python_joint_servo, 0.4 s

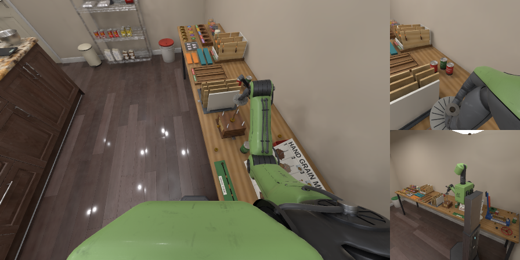R joints 29 13 97 -84 54, 645 -255 301, 31 29 -91, 67 -74 -1, 10, tips 15 30 124, 15 64 125, 7 45 62, -11 44 55. Torso joints 923. Base. Head 0 58. Camera 120 0 804, 53 0 -85, 0 -100 0
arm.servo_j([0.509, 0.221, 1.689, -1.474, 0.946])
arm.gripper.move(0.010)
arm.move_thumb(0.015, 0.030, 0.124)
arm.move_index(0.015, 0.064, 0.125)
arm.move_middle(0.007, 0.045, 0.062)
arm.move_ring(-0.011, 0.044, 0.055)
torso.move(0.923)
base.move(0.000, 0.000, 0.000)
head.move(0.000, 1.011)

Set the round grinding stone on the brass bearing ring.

arm.servo_j([0.489, 0.222, 1.681, -1.442, 0.951])
arm.gripper.move(0.000)
arm.move_thumb(0.017, 0.043, 0.120)
arm.move_index(0.017, 0.051, 0.121)
